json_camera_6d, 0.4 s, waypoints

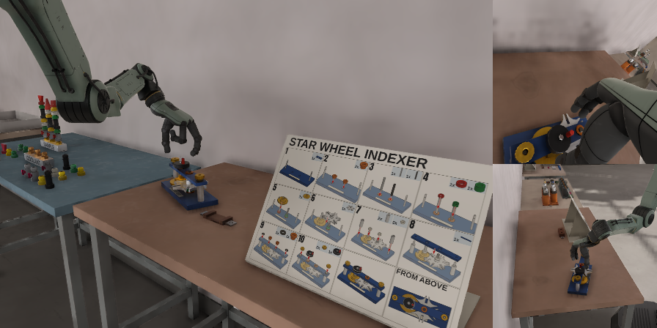R -214 -49 1272, 1 96 27, 95 8 -31, 79, tips 19 7 149, 31 105 150, 8 105 150, -13 49 80. Base. Camera 442, -1 -96 -27
{"arm": {"position": [-0.214, -0.049, 1.272], "rotation": [0.320, -0.262, 0.910, 0.947, 0.078, -0.311], "gripper": 0.079, "thumb": [0.019, 0.007, 0.149], "index": [0.031, 0.105, 0.150], "middle": [0.008, 0.105, 0.150], "ring": [-0.013, 0.049, 0.080]}, "base": [0.000, 0.000, 0.000]}

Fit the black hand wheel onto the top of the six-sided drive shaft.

{"arm": {"position": [-0.199, -0.083, 1.222], "rotation": [0.095, -0.273, 0.957, 0.995, 0.015, -0.095], "gripper": 0.080, "thumb": [0.020, 0.006, 0.149], "index": [0.031, 0.105, 0.150], "middle": [0.008, 0.106, 0.150], "ring": [-0.013, 0.048, 0.079]}, "base": [0.000, 0.000, 0.000]}
